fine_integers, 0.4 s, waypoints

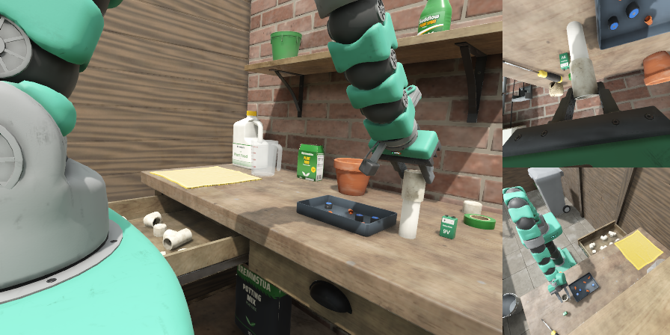R 699 -65 294, 76 -3 -64, 4 100 0, 40. Camera 38 -310 398, 64 75 -16, 77 -64 4
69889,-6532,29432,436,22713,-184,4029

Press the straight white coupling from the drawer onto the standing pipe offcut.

69753,-6527,29491,432,22704,-182,7229
